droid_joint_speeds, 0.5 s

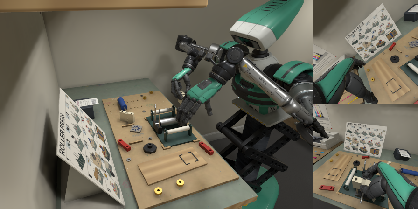R joints 117 57 -90 134 67 -62 100, 464 -27 976, 2 52 -85, 100 -5 0, 12, tips 16 31 124, 25 58 126, 6 59 125, -10 43 56, -22 42 51. L joints 94 56 -49 108 67 -97 42, 558 237 1041, 0 0 -100, -100 0 0, 96, tips 15 12 123, 21 -106 124, 4 -106 125, -12 -107 122, -28 -104 102. Torso joints 161. Base. Camera 898 767 1415, -31 -82 -47, -94 35 1

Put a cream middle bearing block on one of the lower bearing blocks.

[-0.03, 0.01, -0.02, 0.01, -0.05, 0.02, 0.01, 0.99, 0.000, 0.000, 0.000, 0.000, 0.000, 0.000, 0.000, 0.000, 0.000, 0.000, 0.000, 0.000, 0.000, 0.000, 0.000, 0.00, 0.00, 0.00, 0.00, 0.00, 0.00, 0.00, 0.00, 0.000, 0.000, 0.000, 0.000, 0.000, 0.000, 0.000, 0.000, 0.000, 0.000, 0.000, 0.000, 0.000, 0.000, 0.000, 0.000, 0.000, 0.000, 0.000]
